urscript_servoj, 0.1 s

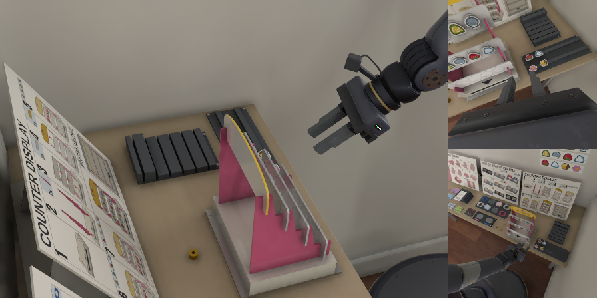R joints 12 28 124 -11 -18 -1, 491 -75 114, 71 -9 -70, -2 -99 10, 32. Torso joints 495. Base. Camera 827 705 788, -15 -75 -65, -98 18 3
servoj([0.2027, 0.4936, 2.1599, -0.1888, -0.3160, -0.0158])
rq_move(180)
set_torso([0.495])
set_base([0.000, 0.000, 0.0000])

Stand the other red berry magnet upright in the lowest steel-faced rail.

servoj([0.2098, 0.4992, 2.0580, -0.2240, -0.0815, -0.2707])
